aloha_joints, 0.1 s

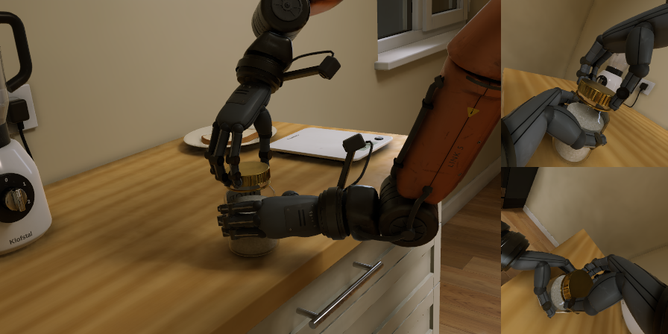R joints 7 46 16 79 -9 31 -42, 615 -96 1015, 0 0 -100, 71 71 0, 51, tips 13 7 105, 18 70 105, 3 72 105, -11 66 102. L joints -13 69 2 96 -5 -62 58, 622 -108 961, 49 -84 -23, -87 -48 -10, 58, tips 13 -4 104, 17 -76 105, 3 -74 105, -11 -75 102. Torso joints 143. Camera 655 599 1250, -6 -95 -31, -99 9 -9
[-0.229, 1.213, 0.039, 1.682, -0.093, -1.075, 1.006, 0.72, 0.013, -0.004, 0.104, 0.017, -0.076, 0.105, 0.003, -0.074, 0.105, -0.011, -0.075, 0.102, 0.130, 0.796, 0.275, 1.376, -0.157, 0.544, -0.728, 0.63, 0.013, 0.007, 0.105, 0.018, 0.070, 0.105, 0.003, 0.072, 0.105, -0.011, 0.066, 0.102, 0.143]

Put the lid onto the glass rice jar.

[-0.231, 1.213, 0.039, 1.682, -0.089, -1.077, 1.003, 0.55, 0.015, -0.049, 0.092, 0.017, -0.052, 0.103, 0.004, -0.061, 0.103, -0.010, -0.068, 0.102, -0.140, 0.747, -0.071, 1.498, -0.174, 0.340, -0.269, 0.45, 0.016, 0.052, 0.090, 0.017, 0.044, 0.100, 0.003, 0.057, 0.102, -0.010, 0.062, 0.101, 0.143]
